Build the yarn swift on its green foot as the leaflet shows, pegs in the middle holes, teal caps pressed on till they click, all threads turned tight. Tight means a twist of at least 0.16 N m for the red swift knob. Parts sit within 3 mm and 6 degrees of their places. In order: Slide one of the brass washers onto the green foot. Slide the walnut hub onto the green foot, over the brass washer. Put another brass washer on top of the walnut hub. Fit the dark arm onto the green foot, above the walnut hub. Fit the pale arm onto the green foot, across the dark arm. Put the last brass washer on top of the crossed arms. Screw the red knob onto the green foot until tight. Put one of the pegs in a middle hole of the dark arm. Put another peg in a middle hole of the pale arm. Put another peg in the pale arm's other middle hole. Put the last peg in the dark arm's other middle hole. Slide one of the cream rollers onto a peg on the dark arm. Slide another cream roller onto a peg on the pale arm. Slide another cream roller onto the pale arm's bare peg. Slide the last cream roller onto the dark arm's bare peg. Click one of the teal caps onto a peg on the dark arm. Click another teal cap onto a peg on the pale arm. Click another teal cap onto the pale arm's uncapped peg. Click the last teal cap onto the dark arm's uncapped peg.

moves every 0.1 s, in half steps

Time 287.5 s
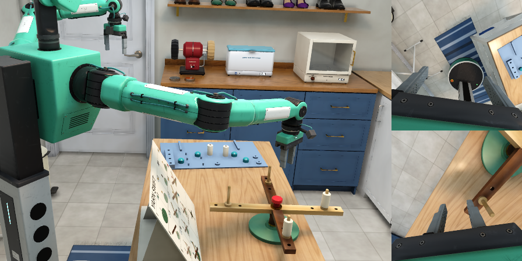C522 R588668592501600501431501427040e520604534 L404601752500600500580500440110e317561744

R453522602502490501500
R452520604502490501500
R451522598502490501500
R451522601502490501500
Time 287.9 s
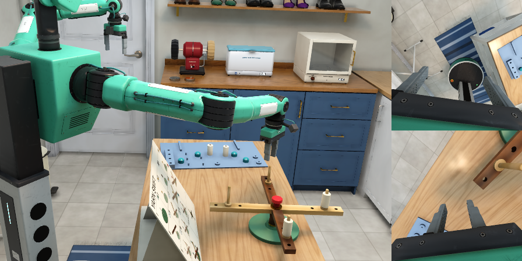C522 R577671614500600501437501422040e523605542 L404601752500600500580500440110e317561744

R453522602500490500500
R452520604500490500500
R453520602500490500500e515500554
R450522603500488503500e514498561
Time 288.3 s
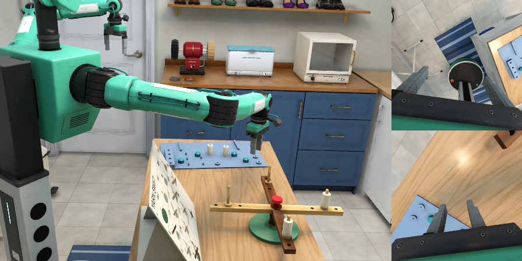C522 R566675635500600501443501418040e527608554 L404601752500600500580500440110e317561744

R450520603502488501500
R451522601502490501500
R452522604500490500500
R453520602500490500500
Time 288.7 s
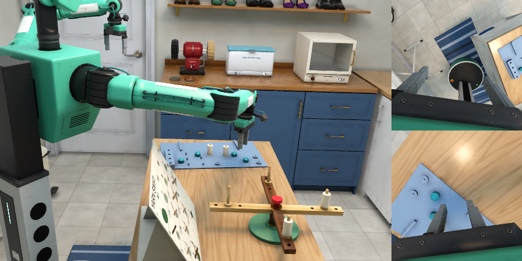C522 R555678657500600501450501414040e529610570 L404601752500600500580500440110e317561744

R451520601500490500500
R452522599500490500500
R454524593500490500500
R467526570502492501500e493502562
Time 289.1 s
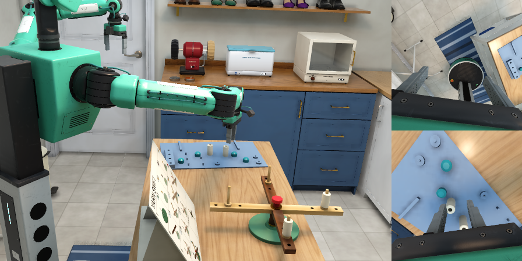C522 R544682678500600500456500410040e528614589 L404601752500600500580500440110e317561744

R481530546e494500541
R494522521
hold
hold
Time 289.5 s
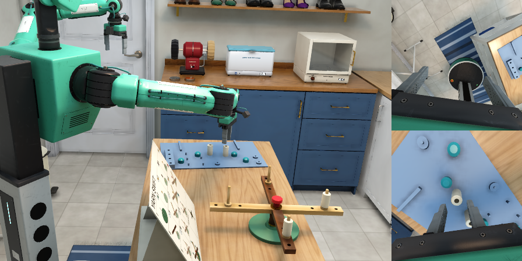C522 R541686684499600501458501409040e527615594 L404601752500600500580500440110e317561744

hold
hold
hold
hold
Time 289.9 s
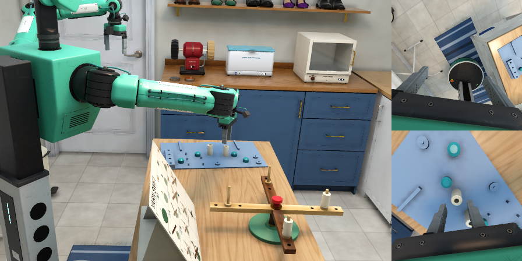C522 R541686684500600501458501409040e527615594 L404601752500600500580500440110e317561744

R502504501
hold
hold
hold
R504534501
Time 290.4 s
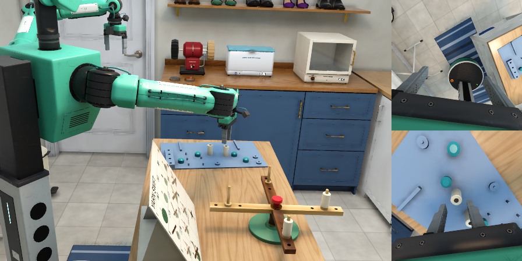C522 R541685684500600501458501409040e527615594 L404601752500600500580500440110e317561744

R504562501
R504572501
R503558502
R502536501
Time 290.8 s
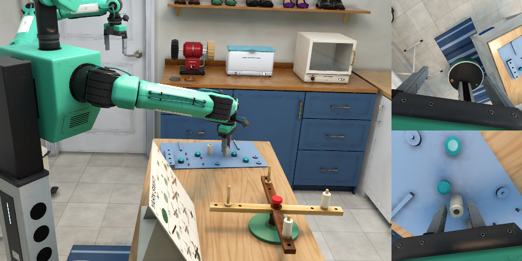C522 R541698684499600501458501409040e526621596 L404601752500600500580500440110e317561744

hold
hold
R503504502500500500460
hold
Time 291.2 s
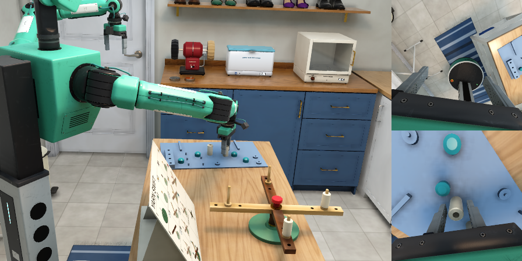C522 R541699684500600501458501409038e526621596 L404601752500600500580500440110e317561744

hold
hold
hold
hold
R505478494
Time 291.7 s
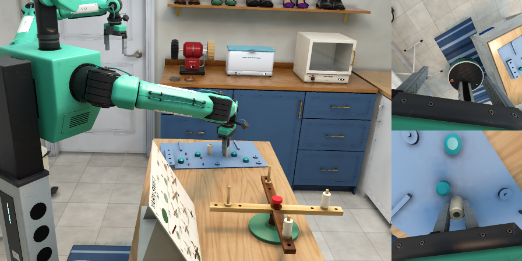C522 R541699684500600501458501409025e526621596 L404601752500600500580500440110e317561744

R504454481
R507448448
R508462416
R513470397
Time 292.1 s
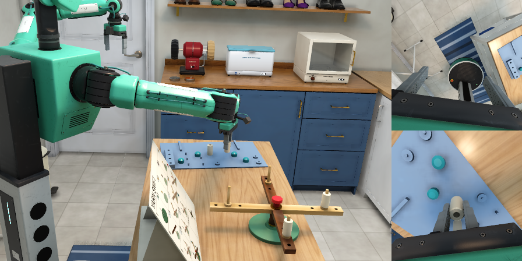C522 R542688671500600501458501409025e528616584 L404601752500600500580500440110e317561744

R511474393
R511476393
R510476394
R511476393
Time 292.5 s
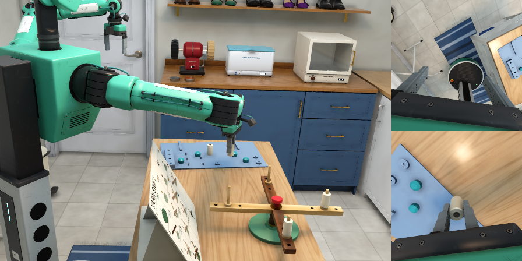C522 R543682648500600502458502409025e528611561 L404601752500600500580500440110e317561744

R511476393
R511478393
R509476392
R509476392
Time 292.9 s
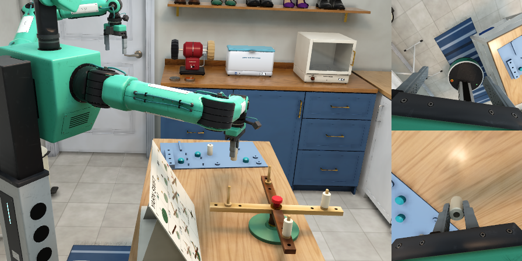C522 R545676624500600501458501409025e522606539 L404601752500600500580500440110e317561744

R511476393
R510476394
R509476392
R506476392e436478406
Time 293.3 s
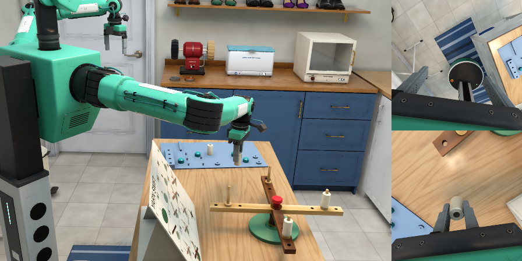C522 R546670601500600501458501409025e512600520 L404601752500600500580500440110e317561744

R506476392e432484411
R502476394
R500476394
R496476392
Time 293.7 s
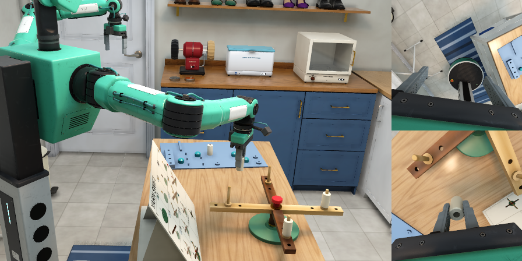C522 R545664578500600501458501409025e498597504 L404601752500600500580500440110e317561744

R492476394e412490428
R485476394
R478476396
R476478399
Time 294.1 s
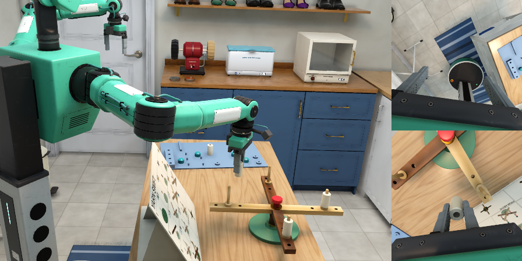C522 R540658555500600501458501409025e481594492 L404601752500600500580500440110e317561744

R476482406e400488450
R480496427e415494460
R489510452e438498473
R500512477
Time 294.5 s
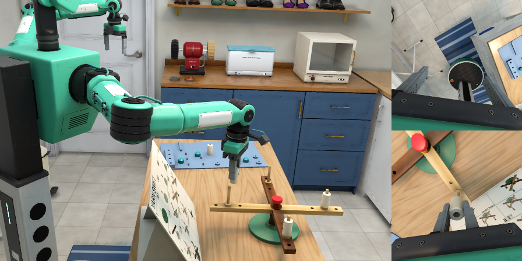C522 R536657541500600501458501409025e468593485 L404601752500600500580500440110e317562744

R505508494
hold
hold
hold
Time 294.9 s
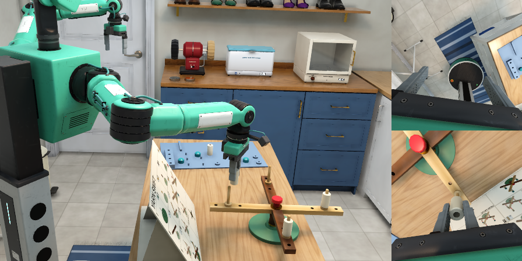C522 R536657541500600501458501409025e467593485 L404601752500600500580500440110e317561744

R503504500
R503504500
R503504500
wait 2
R495508504
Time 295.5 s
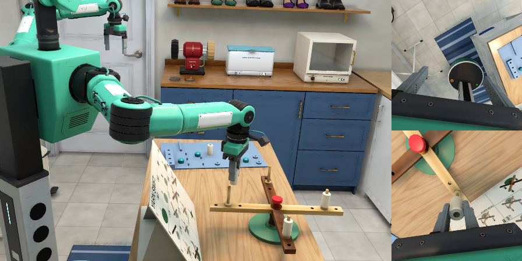C522 R536657541500600501458501409025e467593485 L404601752500600500580500440110e317561744

R484514508
R487516508
R494514505
R500516500
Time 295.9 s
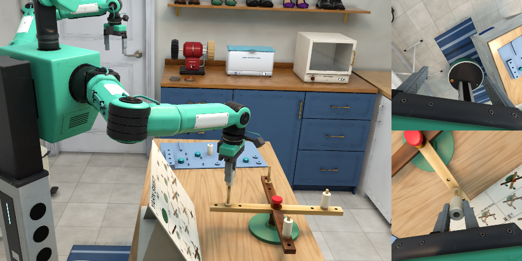C522 R533659542500600501458501409025e466593484 L404601752500600500580500440110e317561744

R503518500
R504522501
R504524501
R503520500
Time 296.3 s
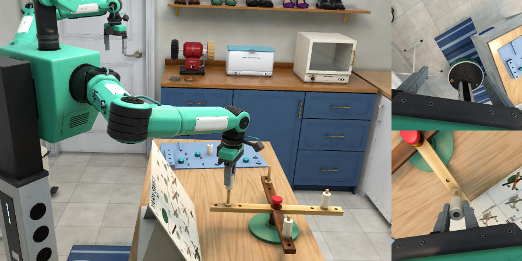C522 R533663542500600501458501409025e466593485 L404601752500600500580500440110e317561744

R503510500
hold
hold
hold
R504532501e479504492
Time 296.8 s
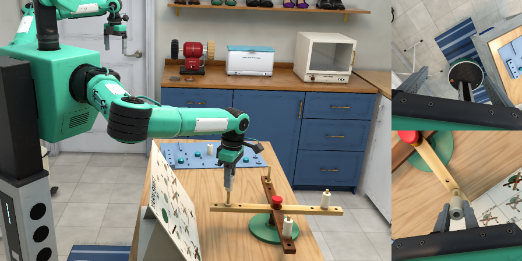C522 R533664542500600501458501409025e466593485 L404601752500600500580500440110e317561744

R504558501e483508492
R503566500e489506494
R504554501500500500515e486500495 Le471498498
R503536500
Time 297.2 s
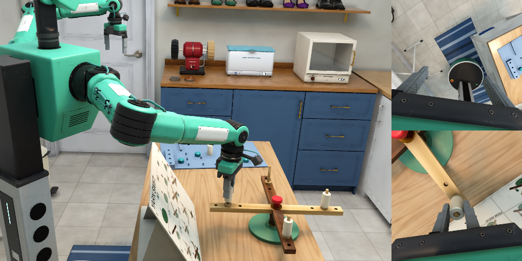C522 R533675542500600501458501409037e469595485 L404600752500600500580500440110e317561744

hold
hold
hold
hold
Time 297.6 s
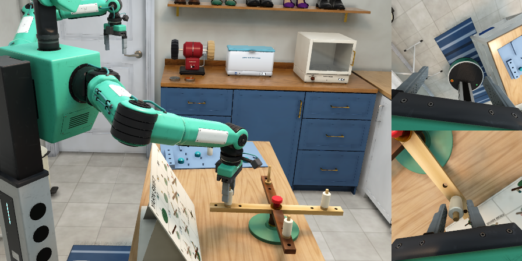C522 R533677542500600501458501409040e469595486 L404601752500600500580500440110e317562744

hold
R504478501
R505446504
R502420511e462488487
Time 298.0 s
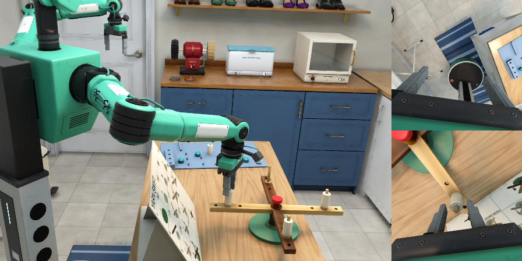C522 R533668542500600501458501409040e468594485 L404601752500600500580500440110e317562744

R501414526e473492489
R499436557e502496501
R500468590e534496515
R499502607e552504524
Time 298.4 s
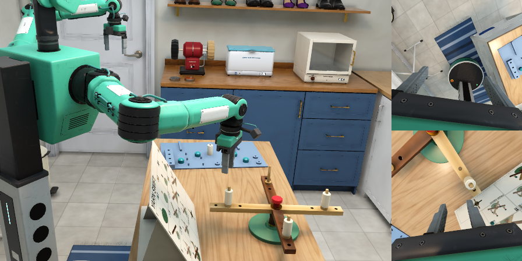C522 R532656556500600501458501409040e472593487 L404601752500600500580500440110e318562744

R497518610e557506528
R495524609e560508533
R494526608e564510541
R495526606e565512547
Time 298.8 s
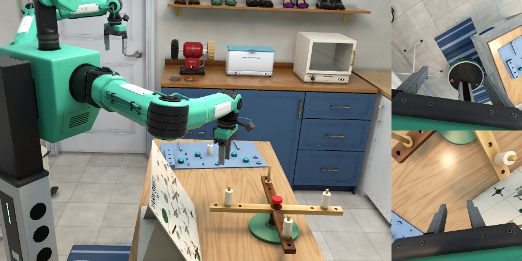C522 R530661579500600501458501409040e489595497 L404601752500600500580500440110e317562744

R495528609
R497526610
R495526612
R495526609501498498500
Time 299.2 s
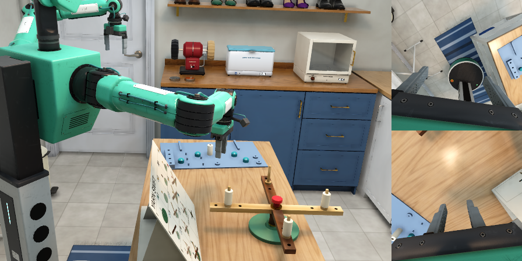C522 R529665603500600500458500409040e506599512 L404601752500600500580500440110e317562744

R495526606
R494526608
R495526609
R495526609e548514596
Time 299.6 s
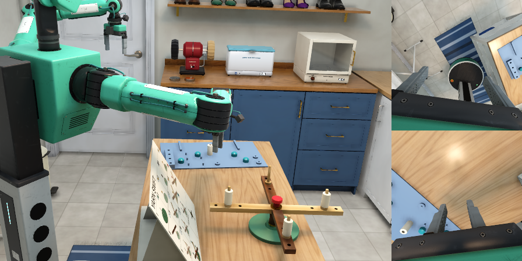C522 R527670626500600500458501409040e519604532 L404601752500600500580500440110e317562744

R495526609e541512599
R495526609e536510602
R493528605e527518603
R494526608e522518604
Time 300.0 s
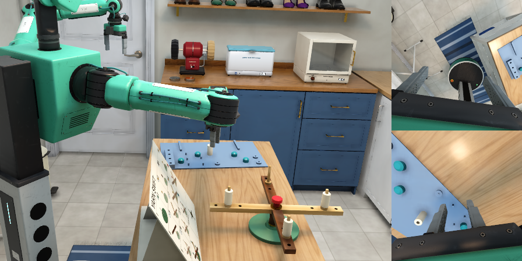C522 R526675649500600501458501409040e527608554 L404601752500600500580500440110e317562744

R494528608e516512605
R495528609
R495524609
R495526606
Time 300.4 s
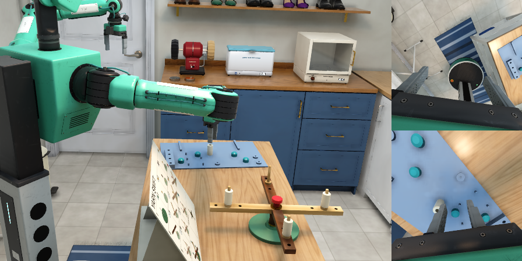C522 R524680672500600500458501409040e529612577 L404601752500600500580500440110e317562744

R495528599
R497532573
R499532544
R503522520
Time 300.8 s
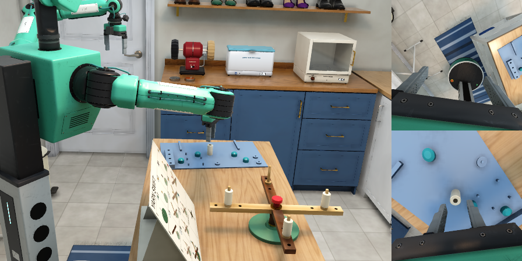C522 R523685686500600501458501409040e527616593 L404601752500600500580500440110e317562744

hold
hold
hold
hold
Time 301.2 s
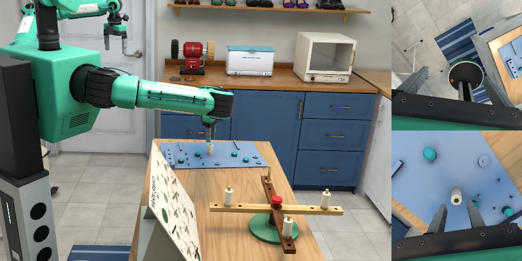C522 R523685686500600501458501409040e527617594 L404601752500600500580500440110e317562744

hold
R504506501
hold
R503504502
hold
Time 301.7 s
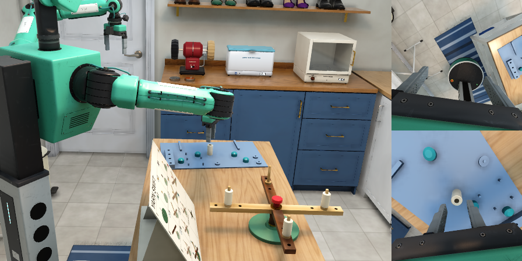C522 R523685686500600501458501409040e527617594 L404601752500600500580500440110e317562744

R503504502
hold
R504520501
R503548500
R503566500
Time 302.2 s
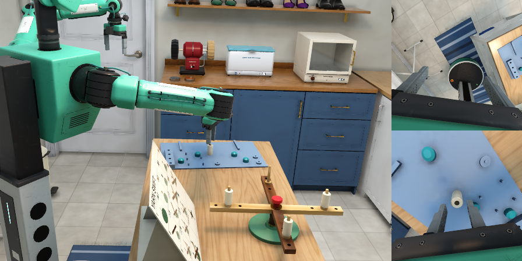C522 R523689686501600501458501409040e527618595 L404601752500600500580500440110e317562744

R502568501
R503548502
R502526501
hold
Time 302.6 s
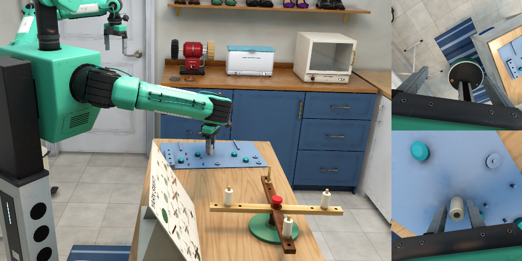C522 R523699686500600501458501409040e526623596 L404601752500600500580500440110e317562744

hold
R503504500500500500460
hold
hold
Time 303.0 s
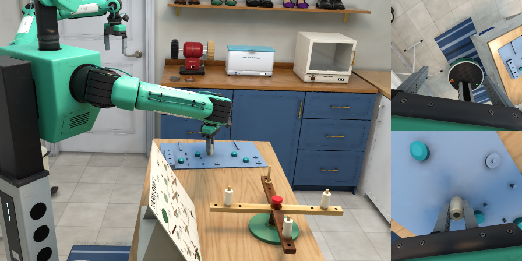C522 R523699686501600501458501409023e526623596 L404601752500600500580500440110e317562744

hold
hold
hold
R508478496
R514452485
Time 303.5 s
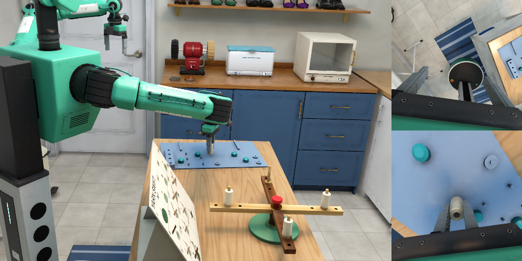C522 R524695685501600501458501409023e526622595 L404601752500600500580500440110e317562744

R528444453
R540454425
R550460410
R553464407
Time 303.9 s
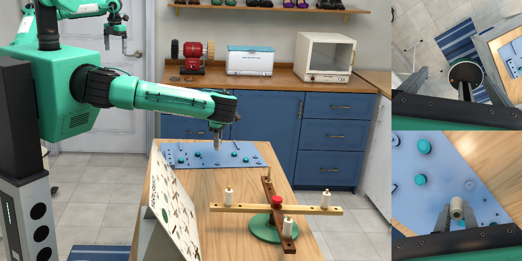C522 R532685669501600502458502409023e529616580 L404601752500600500580500440110e317562744

R553468407e503460410
R553468407499500502500
R551466406
R552466404
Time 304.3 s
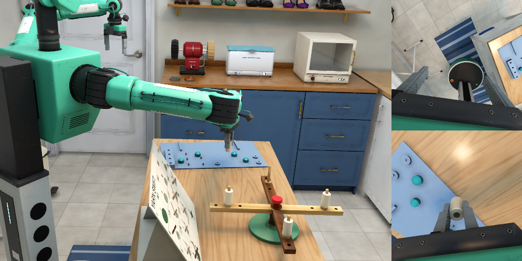C522 R542677648501600501458502409023e528609560 L404601752500600500580500440110e317562744

R551466406
R554466405
R553466407
R554466405
